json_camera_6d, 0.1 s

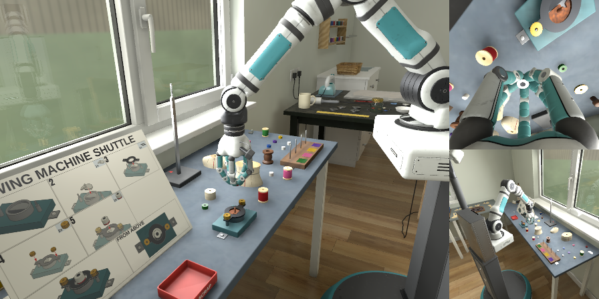R 32 93 976, 3 94 35, -86 -16 49, 15, tips 0 -16 146, 13 -5 145, 8 12 146, -9 13 146, -17 -5 146. Base. Camera 506, -3 -94 -35
{"arm": {"position": [0.032, 0.093, 0.976], "rotation": [-0.510, 0.315, -0.800, -0.860, -0.156, 0.487], "gripper": 0.015, "thumb": [0.000, -0.016, 0.146], "index": [0.013, -0.005, 0.145], "middle": [0.008, 0.012, 0.146], "ring": [-0.009, 0.013, 0.146], "little": [-0.017, -0.005, 0.146]}, "base": [0.000, 0.000, 0.000]}

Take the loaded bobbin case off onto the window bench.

{"arm": {"position": [0.034, 0.111, 0.995], "rotation": [-0.510, 0.319, -0.799, -0.860, -0.158, 0.486], "gripper": 0.000, "thumb": [0.000, 0.003, 0.134], "index": [-0.010, 0.006, 0.128], "middle": [-0.009, -0.012, 0.125], "ring": [0.005, -0.012, 0.126], "little": [0.011, 0.003, 0.126]}, "base": [0.000, 0.000, 0.000]}
